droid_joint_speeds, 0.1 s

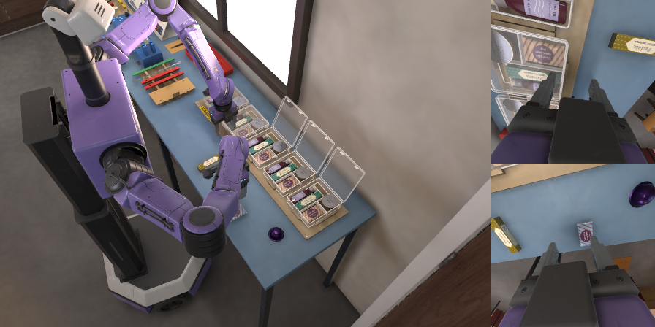R joints 126 63 45 134 -63 -84 76, 369 -221 109, 0 0 -100, 21 -98 0, 64. L joints 118 21 47 110 -56 -62 12, 433 80 61, 0 0 -100, -98 -22 0, 66. Torso joints 740. Base. Camera 164 -866 1186, 20 55 -81, 93 -36 -1

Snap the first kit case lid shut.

[-0.01, -0.04, 0.01, -0.02, 0.01, 0.01, 0.01, 0.32, 0.01, 0.33, 0.12, -0.13, -0.03, 0.17, -0.40, 0.29, 0.000, 0.000, 0.000, 0.00]
